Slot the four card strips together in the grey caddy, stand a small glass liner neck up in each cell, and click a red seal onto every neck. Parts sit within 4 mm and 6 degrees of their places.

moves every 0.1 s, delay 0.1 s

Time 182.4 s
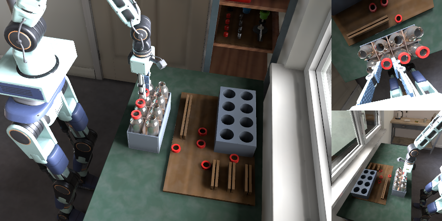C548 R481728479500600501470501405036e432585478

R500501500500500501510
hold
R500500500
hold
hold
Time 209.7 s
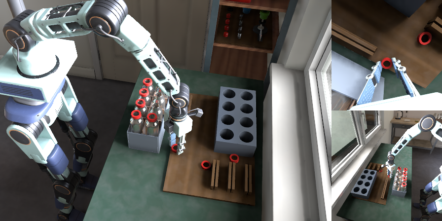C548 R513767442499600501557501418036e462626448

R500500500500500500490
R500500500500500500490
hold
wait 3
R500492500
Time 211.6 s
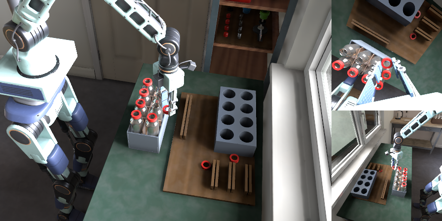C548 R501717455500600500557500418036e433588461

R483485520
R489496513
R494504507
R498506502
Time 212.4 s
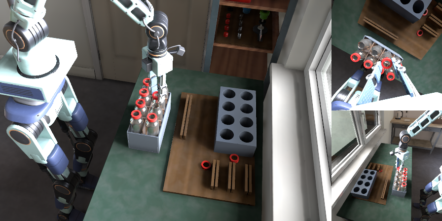C548 R494714463499600501557501418036e429585465

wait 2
R499505499
R497511499
R496516499
R497518499
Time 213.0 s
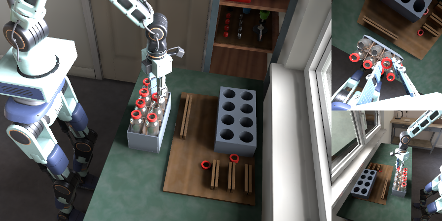C548 R494716463499600501557501418036e430586464

R499517499
R500514499
R500511500
R500508500
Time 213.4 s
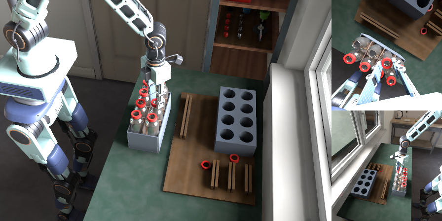C548 R493723462499600501557501418036e434588463

R500508500
R500508500
R500508500
R499509500
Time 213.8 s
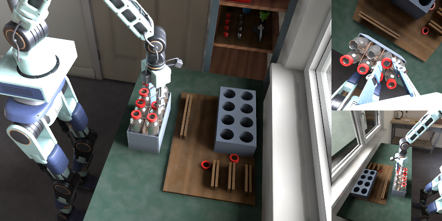C548 R493726462499600501557501418036e436590462

R499512500
R499513500
R498513500
hold
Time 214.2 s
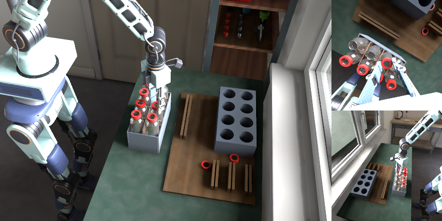C548 R494727462500600501558500418036e437590462

hold
hold
R499505500
R500501500500500501510
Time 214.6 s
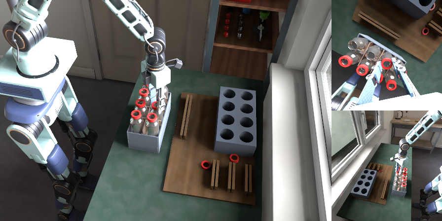C548 R493728462500600501558500418036e437590462

R500500500
hold
R500499500
R500498500500500500508
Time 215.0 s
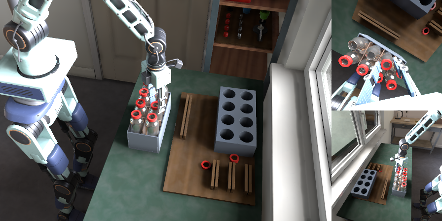C548 R493728462499600501558501418046e437590462

R501491500
R501483499
R505476495500503500500
R512473490500506500500
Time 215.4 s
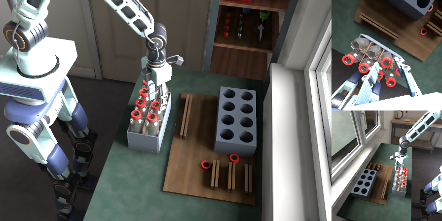C548 R494721461500600500556501417054e433588463

R521483484500509500500
R527498478500512501500
R532512473500515501500
R535521471500516500500
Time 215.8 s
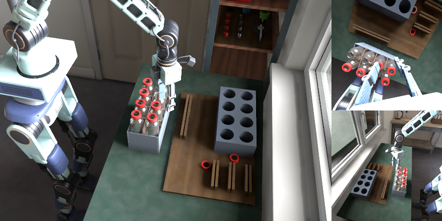C548 R506718452499600501541501409054e439592460

R535528472500516499500
R533531473500516499500
R532532473499516499500e528536485
R532532473499515499500e527539486
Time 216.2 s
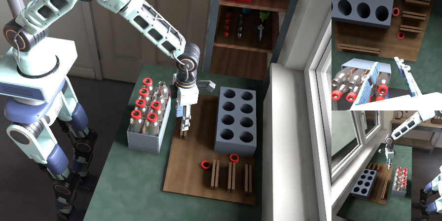C548 R521731440498600501517502401054e453608454

R532533473500515499500
R532533474500515499500
R530533475499514499500
R528533476499513498500
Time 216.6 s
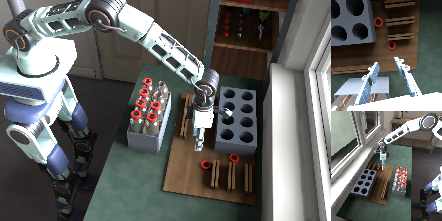C548 R534745429498600502495502400054e464629449

R522530482499510498500
R514526488499507499500
R508519494
R504513497500502499500
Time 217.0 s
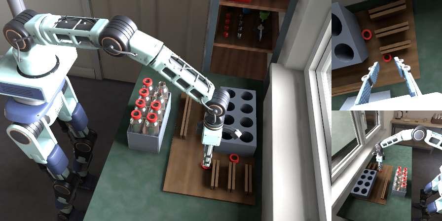C548 R541757423499600501483501401054e469645447

R502507499
R501504499
hold
hold
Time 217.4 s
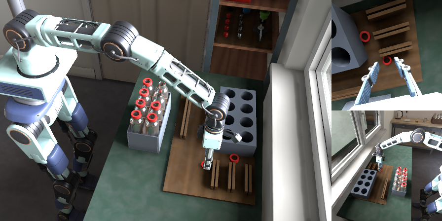C548 R542759422499600502482501402054e469647447

hold
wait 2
R500506501
R499512501
R499517500
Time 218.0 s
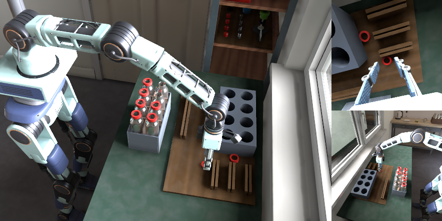C548 R541761423499600502482501402054e469648447

R500517500
R500513500
R500508500
hold
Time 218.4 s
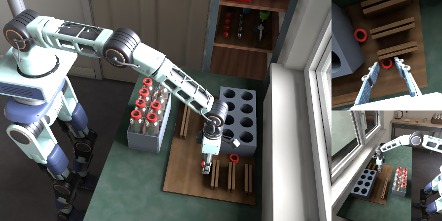C548 R541767423499600502482501402054e470653447

R500501500
R500500500499500500460
R500500500500500500460
R500500500500500500460
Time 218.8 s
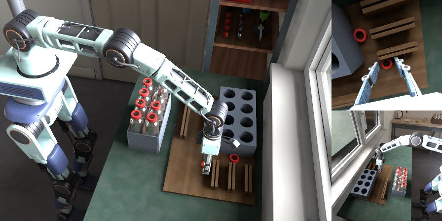C548 R541767423499600501482501402047e470653447

R500500500500500500460
R500500501500500500463
hold
hold
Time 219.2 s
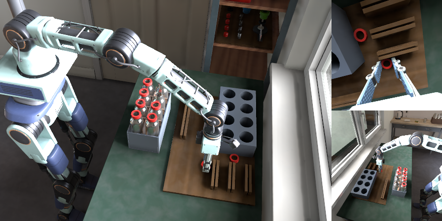C548 R541767423499600501482501402036e470653447

hold
R499492501
R497483503
R491475511
R483472520
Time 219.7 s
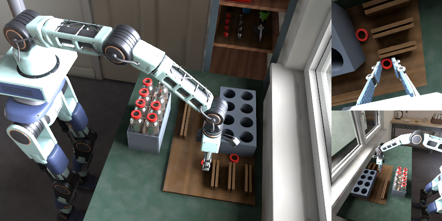C548 R541764423500600501482501402036e469648447

R478468527
R475467530
R474467532
R473468532
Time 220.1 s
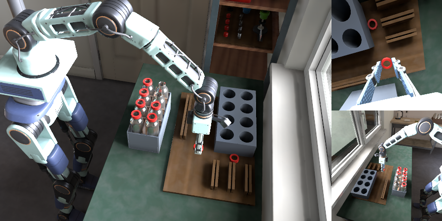C548 R532750434500600501482501402036e464626452

R473468532
R474468532
R474468532
R474468532
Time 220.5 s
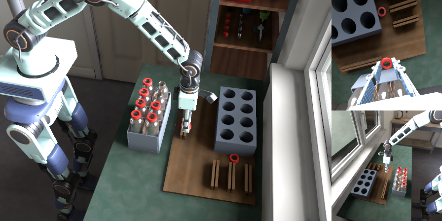C548 R519734450500600500483500402036e452603463

R474467532
R474468532
R474469532
R476471531
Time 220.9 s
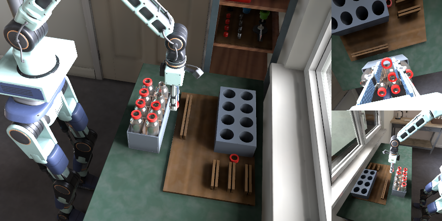C548 R508721462500600500483500402036e443593469

R479479527
R483488521
R489498514
R494504507
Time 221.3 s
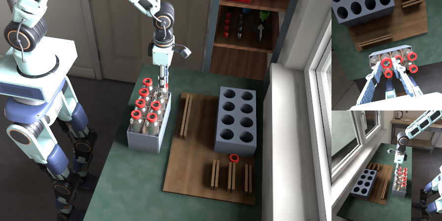C548 R498712475500600500483500402036e431584476

R498506502
R500505501
hold
hold
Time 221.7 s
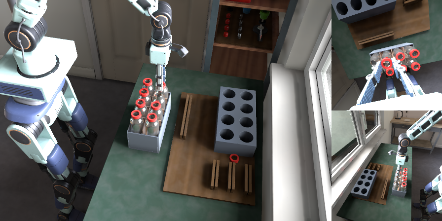C548 R497714476499600501483500402036e432585476

hold
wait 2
R498505500
R496511501
R496516501
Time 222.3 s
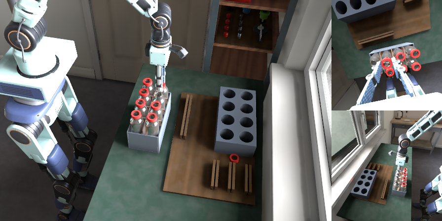C548 R496716476499600501483500402036e433585476

R497518501
R498518501
R499514500
R500511500
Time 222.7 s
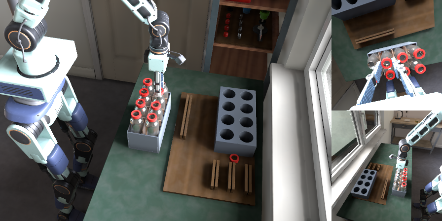C548 R495723476499600501483500402036e436587475

R500508500
R500508500
R500508500
R500508500
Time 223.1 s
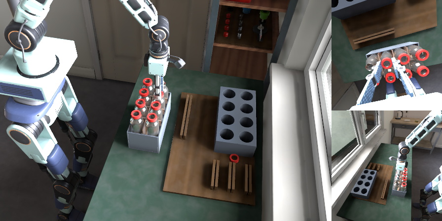C548 R496726476499600501483500402036e439589475

R500510500
R499513500
R499514500
hold
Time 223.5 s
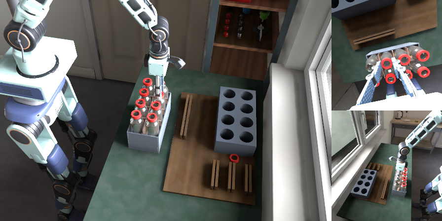C548 R496727476500600501483501402036e440590475

R499512500
hold
hold
R499505500
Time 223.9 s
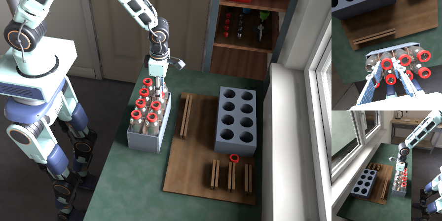C548 R496728476500600501483501401035e440590475

R500500500500500501510
R500499500
hold
hold
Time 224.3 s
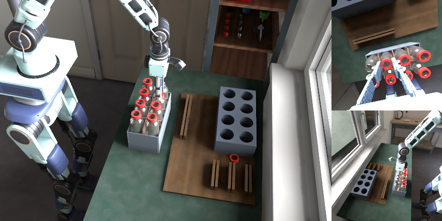C548 R496728476499600501483500401035e440590475

hold
hold
R500498500500500500460
R500492500500500500460
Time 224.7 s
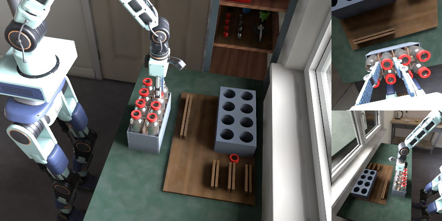C548 R496727476499600501483500401044e440590475

R502485499500499500460
R507482495499495500464
R514484491497491500500
R522491487496488501500
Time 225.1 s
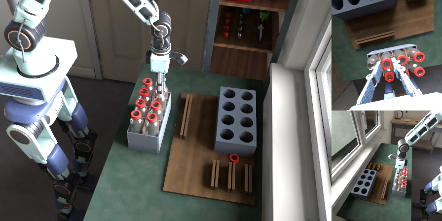C548 R498721475499600500488500401035e437588475

R527497482494485501500
R532501478493483499500
R532504477493482498500
R531507478492482498500
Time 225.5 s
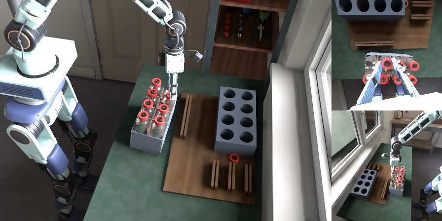C548 R510720469499600494511494401033e442592473

R529510476492482498500
R528510474493482498500
R528509473493483498500
R529508475493483497500
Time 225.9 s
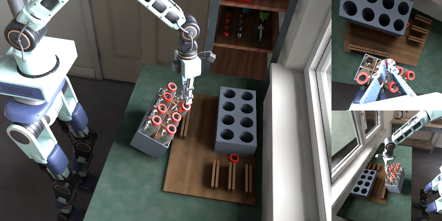C548 R525723460505599486540485409008e451600471

R531506477493482496500
R531504478494482496500
R530504477494482495500
R530505478494482495500
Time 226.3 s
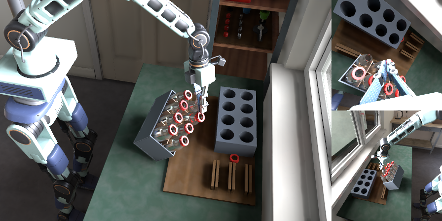C548 R538725451515597482561476424000e456606467

R529506483495483496500
R518505491497490497500
R505502497
hold
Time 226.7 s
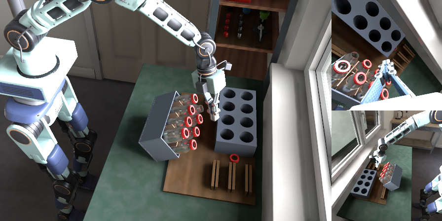C548 R546727447522596481571471436000e458610464

hold
hold
hold
hold
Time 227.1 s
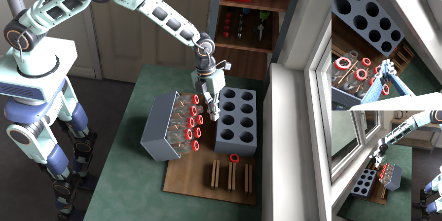C548 R546727447522595480571470436000e458609464

hold
hold
hold
R499492501500501501540
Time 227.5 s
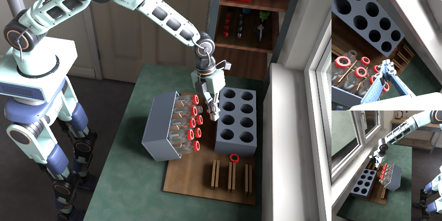C548 R546727447522595480571470436000e458609464

R498485502501503501540
R496483504502508501540
R492485504503513503534
R491488506504515504500
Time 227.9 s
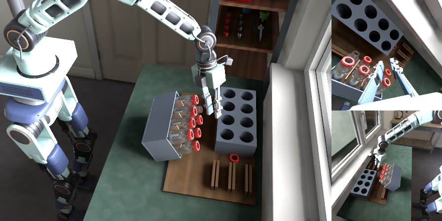C548 R544721448519596481565473429032e456607465

R490491507504516503500
R490494508504517503500
R490496508505517503500
R490497507505517503500
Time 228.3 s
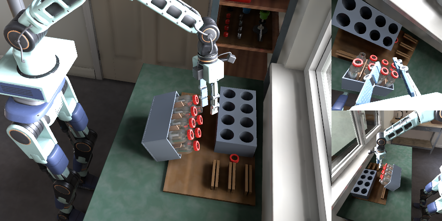C548 R539717452508598484544482412045e456606467

R490498507505517502500
R490498508505517502500
R490499508505517502500
R490500508505517501500
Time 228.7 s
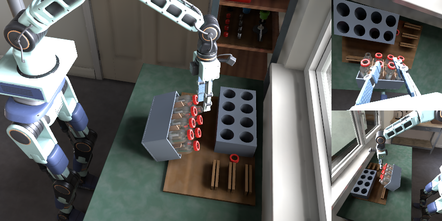C548 R535716454502599489523489403045e456606468

R490501508505517501500
R490502507505517501500
R491505506505516500500
R493508505505513500500
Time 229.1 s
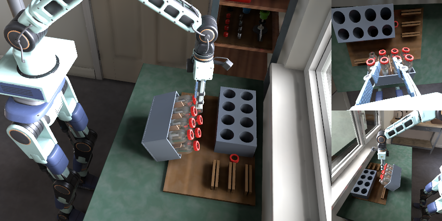C548 R531716458499600496497496400045e455605468

R494510504504510500500
R496511503502507500500
R498510502501504500500
R499506501
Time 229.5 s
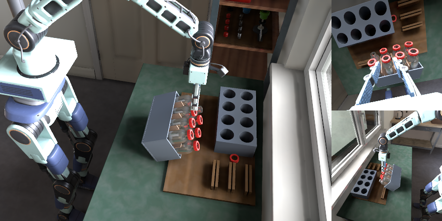C548 R529721460499600501483501402045e455605467

R500504500
hold
hold
hold
hold
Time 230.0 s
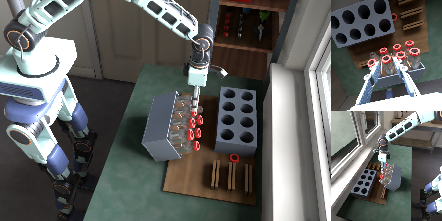C548 R529722460499600501483501402045e455605467

hold
R500506501
R500512502
R500517501
R499518500
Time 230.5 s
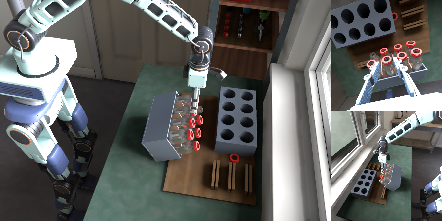C548 R529726460499600501483501402045e456606467

R499515500
R500510500
R500507500
R500504500
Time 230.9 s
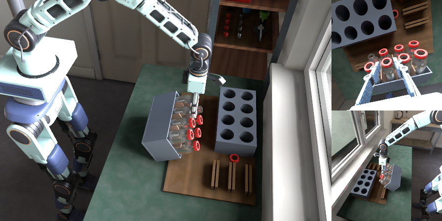C548 R529732460499600501483501402045e458609467

hold
hold
R500500500500500500487
hold
hold
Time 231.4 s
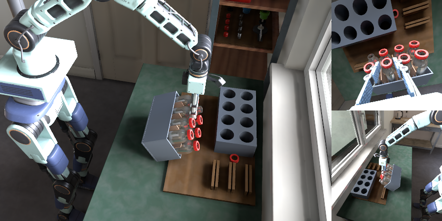C548 R529732460499600501483501402041e459610466

hold
hold
R500500500500500500496
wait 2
R499498500
R497496501
R493493501
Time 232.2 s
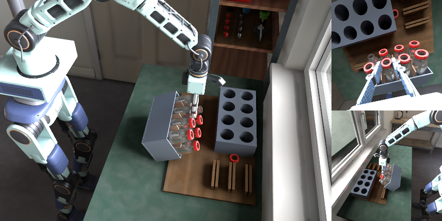C548 R528732460499600501483501402036e458609467

R489491502500500500500
R484491503500500499500
R481491503500500499500
R479491504499500499500
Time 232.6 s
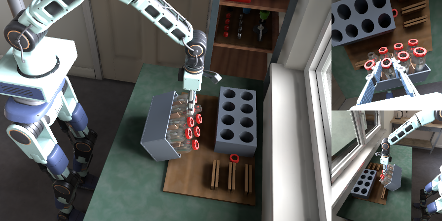C548 R523728461502600501483501402036e452602467

R479492504499500498500
R478493504499500498500
R478494503500500498500
R480496503500500498500
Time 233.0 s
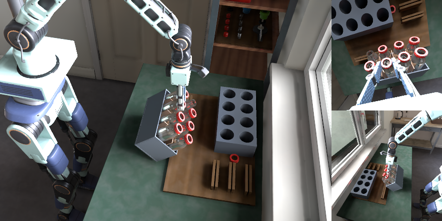C548 R514724463505600499482500402036e444594469

R480497504500500497500
R479498504499500497500
R478498504499500498500
R477499504499500498500
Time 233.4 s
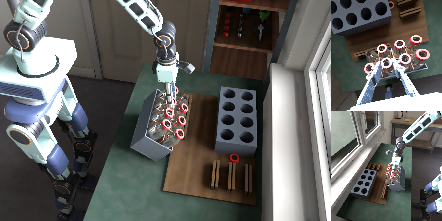C548 R504723465510599499482501402036e437588471

R476500504500500497500
R476502504500500498500
R478503504499500498500
R480504504499500498500
